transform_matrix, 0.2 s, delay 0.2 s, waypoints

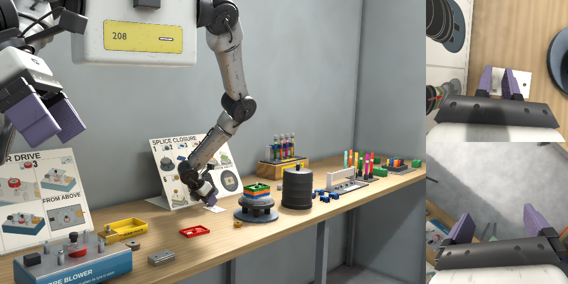R 545 -285 438, 34 46 -82, 88 -46 10, 94. L -287 405 26, -11 64 -76, 99 17 0, 23. Base. Camera 1092 -363 502, -86 48 -15, 49 87 1
right matrix: 0.329 0.882 0.338 0.545 0.757 -0.461 0.464 -0.285 0.565 0.103 -0.819 0.438; gripper: 0.094
left matrix: -0.130 0.985 -0.111 -0.287 0.751 0.171 0.637 0.405 0.647 0.000 -0.763 0.026; gripper: 0.023
base: 0.000 0.000 0.000

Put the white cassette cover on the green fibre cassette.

left matrix: -0.125 0.987 -0.105 -0.287 0.753 0.164 0.637 0.405 0.646 0.000 -0.764 0.026; gripper: 0.007
base: 0.000 0.000 0.001
